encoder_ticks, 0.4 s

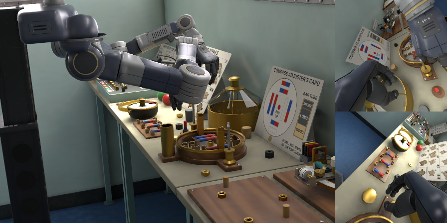R joints 6 73 -75 79 81 -76 -21, 431 101 134, -2 -17 -98, -2 98 -17, 15, tips 15 32 124, 24 62 126, 7 62 126, -10 41 65, -22 40 58. L joints 41 74 -62 69 92 -84 -47, 572 189 194, 0 0 -100, -34 94 0, 16, tips 15 -31 125, 24 -62 125, 6 -62 125, -10 -40 66, -22 -39 59. Torso joints 614. Base. Camera -66 -1553 588, 26 93 -26, 96 -28 -6
2111,2882,1199,2948,2971,1180,1805,15,15,32,124,24,62,126,7,62,126,-10,41,65,-22,40,58,2514,2895,1347,2832,3092,1090,1513,16,15,-31,125,24,-62,125,6,-62,125,-10,-40,66,-22,-39,59,614,0,0,2048

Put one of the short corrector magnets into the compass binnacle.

1975,2821,1195,2887,2903,1343,1851,15,15,32,124,24,61,126,7,62,125,-10,41,66,-21,40,59,2514,2896,1348,2832,3092,1089,1513,16,15,-31,125,24,-62,125,6,-61,125,-10,-40,65,-21,-39,59,613,0,0,2048
